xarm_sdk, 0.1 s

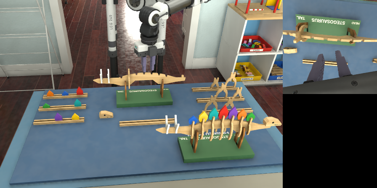R 649 10 203, 0 -1 -100, -32 95 -1, 26. Base. Camera 1569 -99 739, -81 7 -59, 8 100 1
arm.set_servo_cartesian([648.6, 9.9, 203.1, -179.6, 0.0, -161.1])
arm.set_gripper_position(203)
base.move(0.0, 0.0, 0.0)

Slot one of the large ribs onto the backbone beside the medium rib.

arm.set_servo_cartesian([660.8, 45.2, 198.8, -180.1, 0.1, -152.1])
base.move(0.0, -0.1, 0.0)
